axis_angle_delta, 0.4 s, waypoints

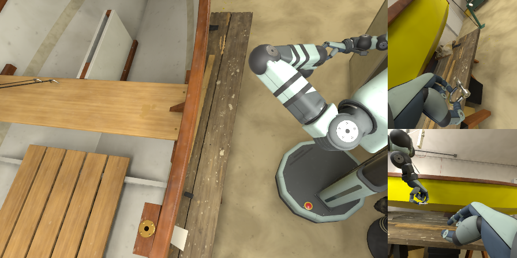R 401 -150 909, 2 90 -43, 77 26 58, 6, tips 12 26 104, 13 52 105, 5 37 62, -8 34 55. L 422 82 946, 1 2 -100, -99 -16 -2, 13, tips 13 -21 91, 14 -56 92, 6 -37 53, -9 -36 46. Camera 6 592 1917, 43 -8 -90, -55 -81 -19

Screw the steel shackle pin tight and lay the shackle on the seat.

right position: 0.0 0.0 3.6; rotation: -1.00 0.02 -0.02 0.1; gripper: 0.6; thumb: 0.0 0.0 0.0; index: -0.1 0.1 0.1; middle: 0.0 0.0 0.0; ring: 0.0 0.0 0.0
left position: 0.0 0.0 3.5; rotation: -0.32 -0.39 0.86 0.2; gripper: 0.0; thumb: 0.1 -1.1 -0.5; index: 0.2 1.2 -0.5; middle: 0.0 0.0 0.0; ring: 0.0 0.0 0.0
